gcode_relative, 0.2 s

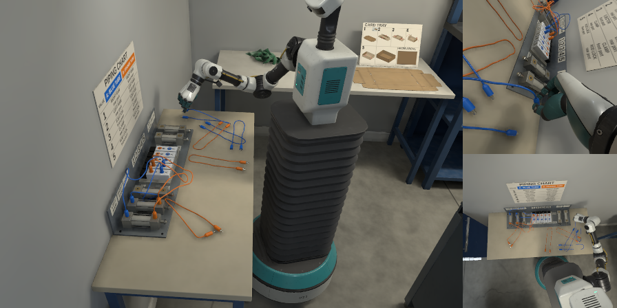R 508 -328 964, 31 -20 -93, 52 85 0, 2, tips 16 34 124, 16 58 125, 6 45 64, -10 43 57, -21 42 52. Base. Camera 615 1191 1864, -17 -77 -61, -98 21 2

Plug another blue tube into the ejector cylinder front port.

G91 G1 X3.8 Y5.1 Z6.8 A4.2 B6.6 C-2.9 S0.0
M100 (middle) -0.1 -0.1 -1.3
